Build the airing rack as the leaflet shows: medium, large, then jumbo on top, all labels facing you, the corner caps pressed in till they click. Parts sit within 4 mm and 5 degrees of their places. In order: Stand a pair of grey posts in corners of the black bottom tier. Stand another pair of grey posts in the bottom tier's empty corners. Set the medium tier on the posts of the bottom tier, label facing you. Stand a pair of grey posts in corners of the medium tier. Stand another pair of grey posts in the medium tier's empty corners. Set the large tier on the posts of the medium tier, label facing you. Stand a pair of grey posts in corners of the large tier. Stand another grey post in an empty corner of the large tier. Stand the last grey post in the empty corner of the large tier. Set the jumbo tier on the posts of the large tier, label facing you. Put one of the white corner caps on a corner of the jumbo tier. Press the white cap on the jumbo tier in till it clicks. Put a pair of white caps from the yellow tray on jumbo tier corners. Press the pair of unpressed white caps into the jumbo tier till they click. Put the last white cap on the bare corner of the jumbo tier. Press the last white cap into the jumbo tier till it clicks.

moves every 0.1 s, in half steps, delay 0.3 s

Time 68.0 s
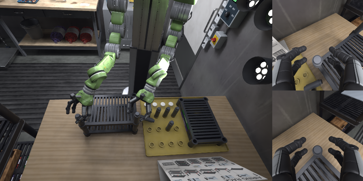C552 R429666338452570447426500567062t518461647i518538647m482538646r482462646e471641445 L509667341460571442418500557061t518539647i518461647m482461646r482538647e563644446

R584506537501484502500t500505500i500495499m500495500r500505500 L543490521508512501500t500495500i500505500m500505500r500495500
R595508542500480500500t500505500i500495500 L560496528509516498500t500495500
R602512544500478497500t500505500i500495500m500495500r500505500 L574510523506516498500t500495500i500505500m500505500r500495500
R601514543500478497500t500501500i500499500m500499500r500501500 L581524515503514498500t500496500i500505500m500505500r500496500
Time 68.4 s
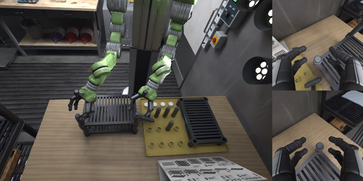C552 R436661341453571447423496563061t518461647i518538647m482538646r482462646e474641447 L511660342456571445420496559061t518538647i518461647m482461646r482538647e564641446

R601518540500480497500t500508498i500489498m500489498r500511498 L582536510502510499500t500493498i500510498m500509498r500491498
R602522537500480497500t500502500i500498500m500498500r500502500 L581542505499506498500t500499500i500502500m500502500r500498500
R600524535500480497500t500506499i500492499m500492499r500508499 L578548502497504500500
R601526533500478497500t500498501i500503501m500503501r500497501 L576548499497504500500t500502501m500498501
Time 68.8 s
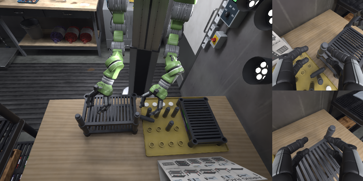C552 R457663350462571440414496550050t518467647i518533646m482533646r482467646e480647459 L526662347451574454427494568048t518532647i518467647m482467646r482533647e570641448

R601528533500480497500m500502501 L576550499496504498500
R600532531499480498500 L576550499494502499500
R599534527499480498500t500499500 L575552497494502499500
R601534525500480497500 L572552497494502499500
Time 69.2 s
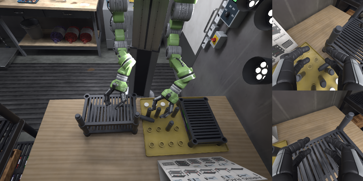C552 R479668357472571436407497537039t518472646i518527646m482527646r482473646e484651468 L543672347450574455430495571044t518530647i518470647m482470646r482530647e575645451

R599536524500480497500 L565550497496502501500
R598538522499480498500 L555546497496502501500
R597540523499482498500 L537534500
R595542525499482498500 L521524502
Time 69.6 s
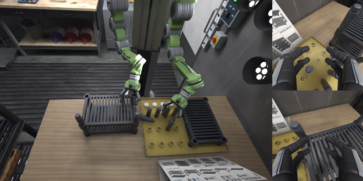C552 R501675363482571432403498523045t518469646i518530646m482530647r482470646e487654474 L559684347449572453431498573045t518531647i518470647m482470646r482530647e580648452

R585542522499480498500 L510514503499500498500
R576540519499482498500 L502506503
R552534514500486497500
R530526510500490497500 L498500501
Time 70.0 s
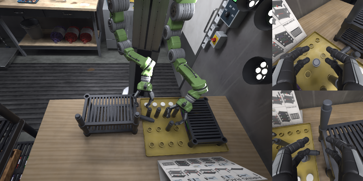C552 R523684367492571430401499510045t518469646i518530646m482530647r482469646e490656477 L568692346448571452432499574045t518531647i518470647m482470646r482530647e582650451

R514514505
R504508502
R500502503500498500500
hold
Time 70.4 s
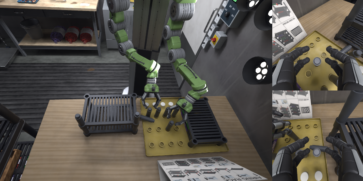C552 R535692370500571429400499500045t518469646i518530646m482530647r482469646e491657477 L569693346448571452432500574045t518531647i518470647m482470646r482530647e582650451

hold
hold
hold
L497498502
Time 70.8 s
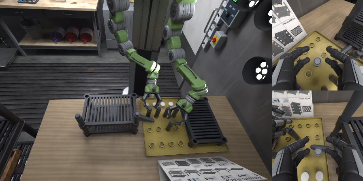C552 R536693370501571429400499499045t518469646i518530646m482530647r482469646e491657477 L569693346448571452432500573045t518531647i518470647m482470646r482530647e582650451

R496500501
L497498502
L497498502
R497498502 L497498502
hold
R498500501 L500500503
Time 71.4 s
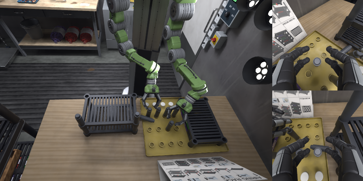C552 R536693370501571429400500498045t518469646i518530646m482530647r482469646e491657477 L568693346448571452432500573045t518531647i518470647m482470646r482530647e582650451

R500512503 L500512503
R500526503 L498528501
R498540504 L498542501
R497546502499500498500t500502500i500498500m500497500r500502500 L498548501t500497500i500503500m500502500r500497500
R497538502t500508500i500492500m500495500r500508500 L500538503t500491500i500506500m500508500r500492500
